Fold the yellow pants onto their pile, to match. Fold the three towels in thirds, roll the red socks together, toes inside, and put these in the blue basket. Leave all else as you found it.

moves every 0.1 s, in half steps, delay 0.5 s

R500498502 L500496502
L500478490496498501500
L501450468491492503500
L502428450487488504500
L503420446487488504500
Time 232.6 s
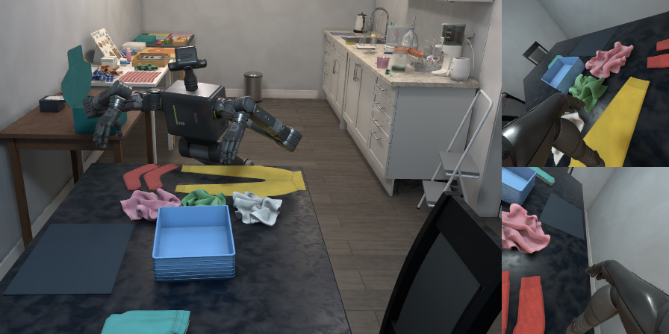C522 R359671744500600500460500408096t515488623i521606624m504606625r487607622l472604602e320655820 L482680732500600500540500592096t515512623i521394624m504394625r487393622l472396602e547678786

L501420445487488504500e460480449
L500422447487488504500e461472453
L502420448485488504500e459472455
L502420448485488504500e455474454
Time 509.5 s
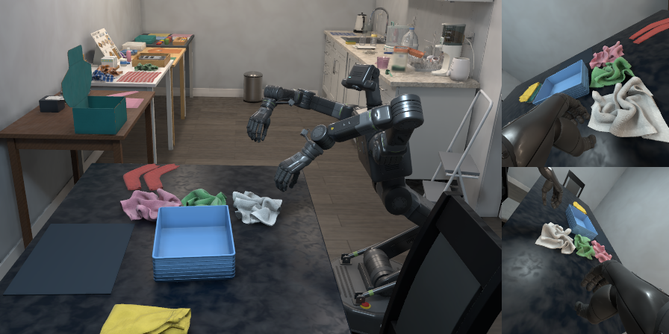C522 R514675771491599489452486414030t515525624i521569625m504569625r488570622l472571609e571650862 L536683668489599507592508538030t515475625i521430625m504430625r487430622l472428610e628604637

R480520460502486498500 L497514591495512493500e414524529
R486510473 L498508562497510495500e444516521
R496502489500496500500 Le476508508
R502496500500500500500
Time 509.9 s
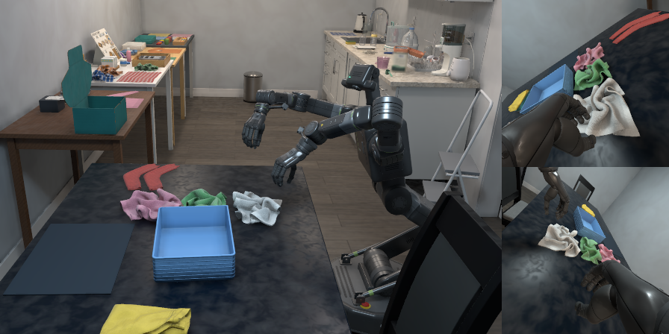C522 R509679762495599491460489409030t515525624i521569625m504569625r488570622l472571609e564651852 L535687686495600503596504529030t515475625i521430625m504430625r487430622l472428610e613606639

L504496501
hold
hold
hold
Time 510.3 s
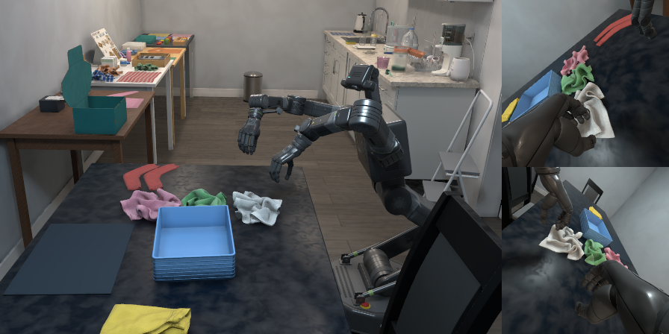C522 R505682755497600492467491406030t515525624i521569625m504569625r488570622l472571609e559653843 L534690701500600499597500522030t515475625i521430625m504430625r487430622l472428610e597610644

R501500504 L500498500
R501500504
hold
hold
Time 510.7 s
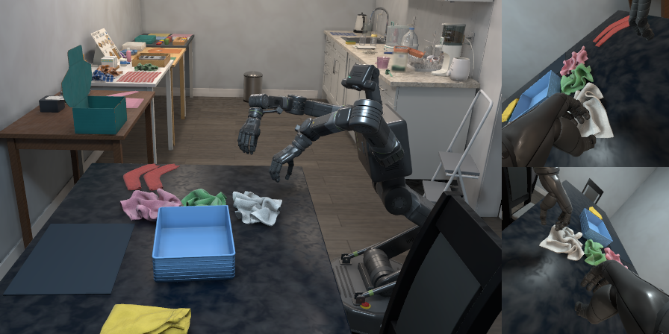C522 R505682755497600492467491406030t515525624i521569625m504569625r488570622l472571609e559653843 L534690701500600500597500522030t515475625i521430625m504430625r487430622l472428610e597610644

hold
L503496496
R502496502 L502494490500496502500
L501490480500494502500
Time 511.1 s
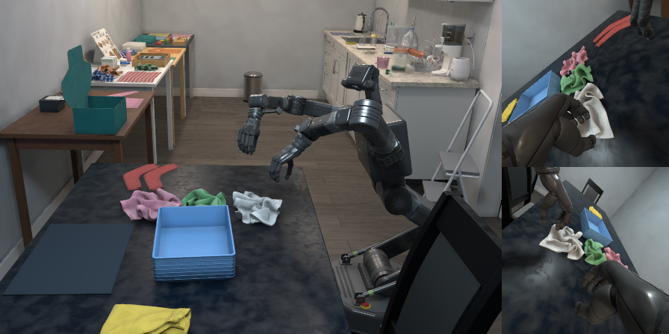C522 R505682756497600492467491406030t515525624i521569625m504569625r488570622l472571609e559653843 L534690701500600500598500522030t515475625i521430625m504430625r487430622l472428610e597610644

L501486472500492502500
R502498500 L500484462499490504500e525498486
L502482452497486504500e531496485
L505478442497482504500e538500480
L509476435499480504500e545506473
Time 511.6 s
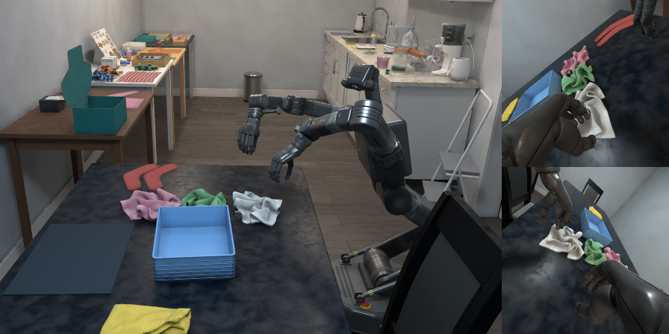C522 R505682756497600492467491406030t515525624i521569625m504569625r488570622l472571609e559653843 L534689700499600500597501524030t515475625i521430625m504430625r487430622l472428610e598610643

L513476431501480504500e550508470
L518478428501478504500e553512470
L522482425503476505500e556518469
L524486425506476503500e558526467
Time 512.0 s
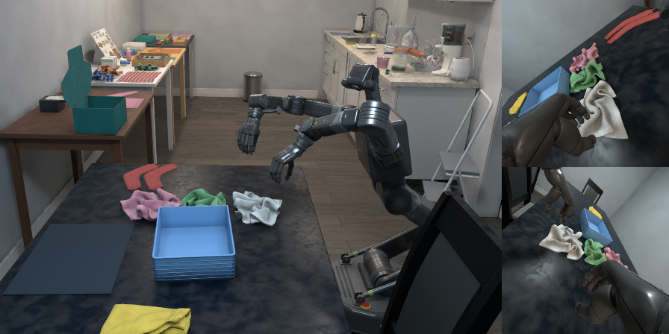C522 R505682756497600492467491406030t515525624i521569625m504569625r488570622l472571609e559653843 L534686691497600499595503531030t515475625i521430625m504430625r487430622l472428610e603610640

L528488430508476501500e558530467
L533496432510476500500e556540467
L536502441512478500500e554546468
L536508451514480498500e550554468
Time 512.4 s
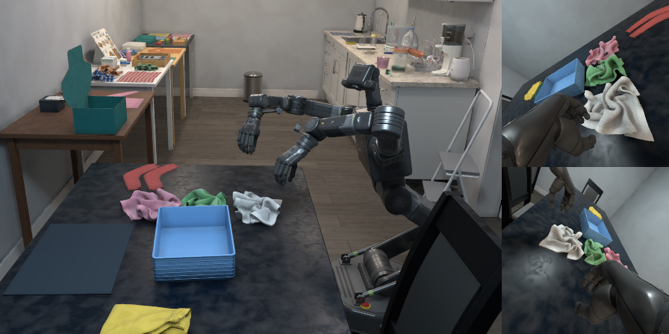C522 R505682756497600492467491406030t515525624i521569625m504569625r488570622l472571609e559653843 L536682677494600500589505545030t515475625i521430625m504430625r487430622l472428610e613612634

L534516463516482499500e543562471
L530522475517486497500e533568473
L527526486519490497500e526572476
L519526497519494497500e514578478
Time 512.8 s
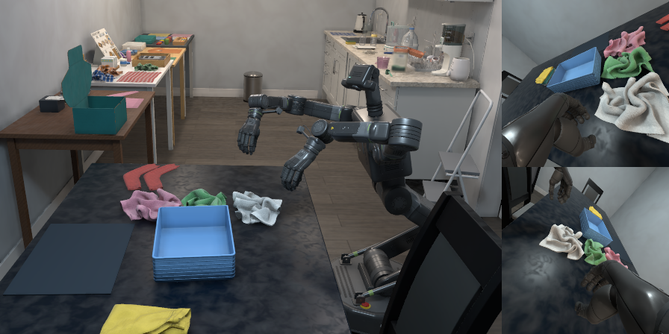C522 R505682756497600492467491406030t515525624i521569625m504569625r488570622l472571609e559653843 L542681662493600506580502560030t515475625i521430625m504430625r487430622l472428610e626619627

L513528510519498497500e503576482
L505528519517502497500e490578486
L497524528517506497500e479574491
L490518537514508498500e469570493
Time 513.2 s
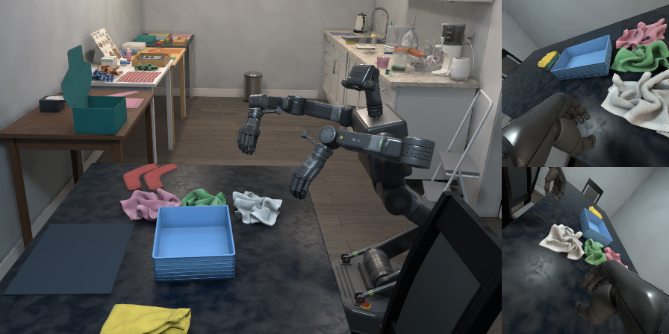C522 R505682756497600492467491406030t515525624i521569625m504569625r488570622l472571609e559653843 L548685656493598517573493568030t515475625i521430625m504430625r487430622l472428610e635632620

L484514546512510500500e458568495
L482512550508514499500e447558502
L477504555506516501500e440548506
L476498561502518502500e436536510
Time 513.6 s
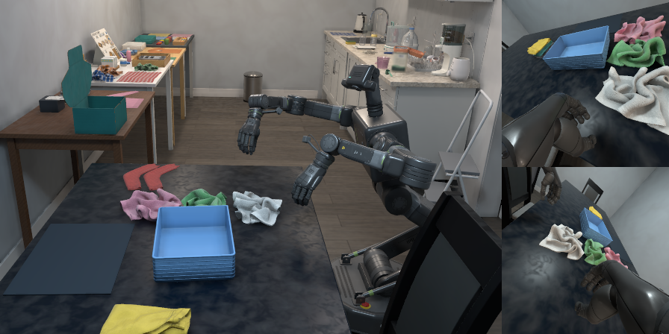C522 R505682756497600492467491406030t515525624i521569625m504569625r488570622l472571609e559653843 L550691658495595530572483567030t515475625i521430625m504430625r487430622l472428610e637647617

L477496565500520502500e431530513
L478490563498522502500e433514515
L480488562493522503500e432504517
L480482562491522505500e434492520
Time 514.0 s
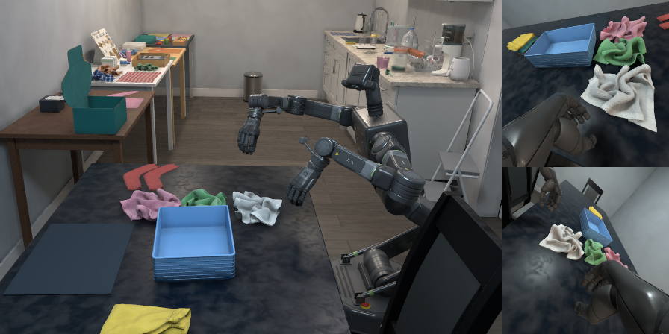C522 R505682756497600492467491406030t515525624i521569625m504569625r488570622l472571609e559653843 L546694667498593538577477559030t515475625i521430625m504430625r487430622l472428610e629660616

L484482558487520504500e434486522
L485480554487518504500e437480524
L488480549485518504500e441476525
L489478543483516505500e447470524
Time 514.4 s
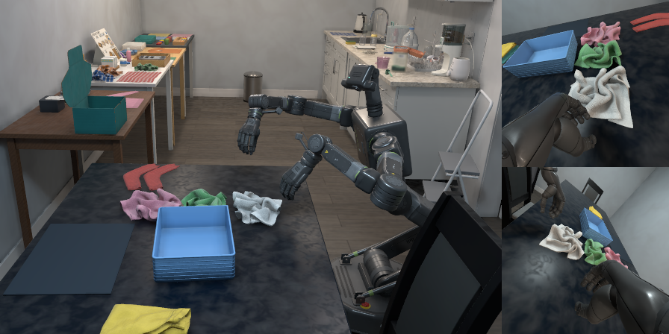C522 R505682756497600492467491406030t515525624i521569625m504569625r488570622l472571609e559653843 L541694680503593537585478548030t515475625i521430625m504430625r487430622l472428610e616666618

L492478539481516505500e451466525
L493478533483514505500e460464524
L495478530483512505500e466464521
L496480524483510505500e470466520
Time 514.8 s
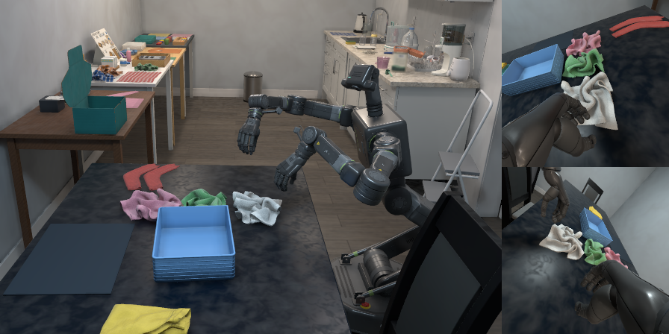C522 R505682756497600492467491406030t515525624i521569625m504569625r488570622l472571609e559653843 L538690690505596528591484537030t515475625i521430625m504430625r487430622l472428610e603663622

L497480520485508506500e474466522
L497484516487506504500e479472519
L498486512487504504500e483472516
L499488508489504502500e488478512
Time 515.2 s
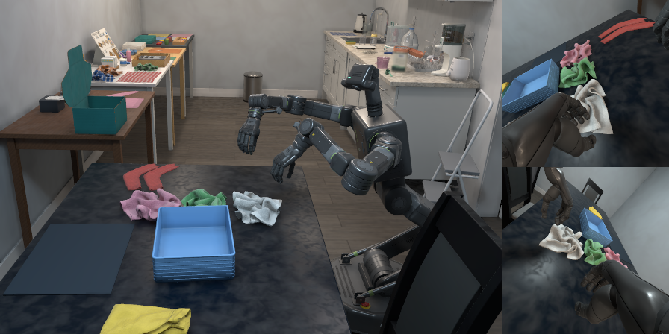C522 R505682756497600492467491406030t515525624i521569625m504569625r488570622l472571609e559653843 L536687697504599516595491529030t515475625i521430625m504430625r487430622l472428610e593657627

L499490506491504503500e490484511
L499492504e495488507
Le497496504
L502494502
